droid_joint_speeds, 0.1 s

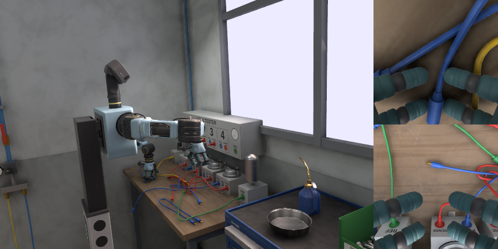R joints 88 59 -96 122 85 -84 -27, 398 -201 200, -1 0 -100, 0 100 0, 23, tips 18 -20 109, 19 20 109, -19 20 109, -19 -20 109. L joints 32 75 -79 119 52 -61 -85, 295 306 -8, -1 1 -100, 75 66 0, 14, tips 19 15 108, 19 -15 108, -19 -15 108, -19 15 108. Torso joints 825. Base. Camera -250 -1458 674, 42 89 -17, 89 -44 -7

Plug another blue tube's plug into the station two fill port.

[0.00, -0.01, 0.00, 0.00, 0.00, 0.00, 0.00, 0.79, 0.000, 0.000, 0.000, 0.000, 0.000, 0.000, 0.000, 0.000, 0.000, 0.000, 0.000, 0.000, 0.00, 0.00, 0.00, -0.01, 0.00, 0.00, -0.01, 0.94, 0.000, -0.010, 0.004, 0.000, 0.010, 0.004, 0.000, 0.000, 0.000, 0.000, -0.009, 0.004, 0.000, 0.000, 0.000, 0.00]
